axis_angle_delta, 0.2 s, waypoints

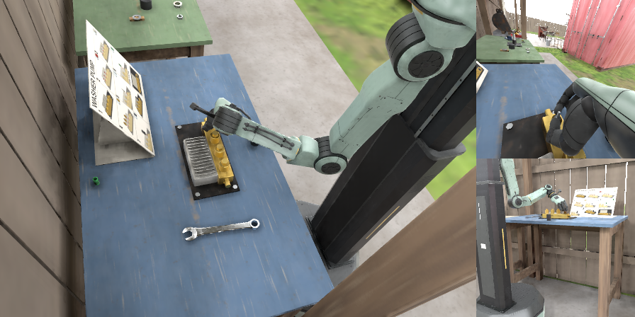R 446 -312 914, 29 -31 -91, -65 -76 5, 4, tips 22 38 128, 24 69 130, 8 54 75, -14 52 67. Base. Camera 685 479 1817, -26 -54 -80, -95 29 11

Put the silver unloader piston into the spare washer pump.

position: 0.0 0.0 0.1; rotation: -0.11 0.03 0.99 0.2; gripper: 1.5; thumb: 0.0 -0.9 0.2; index: -0.1 0.9 0.0; middle: 0.0 -0.1 0.6; ring: 0.0 -0.2 0.6
base: 0.0 0.0 0.0
